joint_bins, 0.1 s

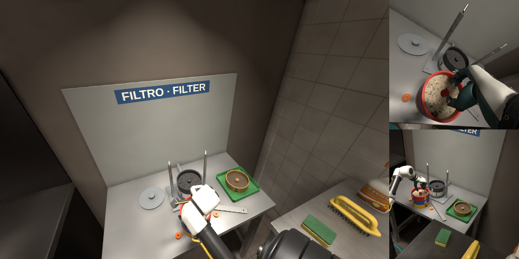R joints -11 9 127 -10 -84 33, 358 -309 157, 0 1 -100, 87 -50 0, 36, tips 14 21 124, 24 73 125, 6 72 126, -10 40 66, -22 39 59. Torso joints 444. Base. Camera 59 -60 790, 66 -54 -52, -63 -78 0

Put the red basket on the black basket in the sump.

128 126 128 126 128 128 95 128 128 128 128 128 128 128 128 128 128 128 128 128 128 128 128 128 128 128
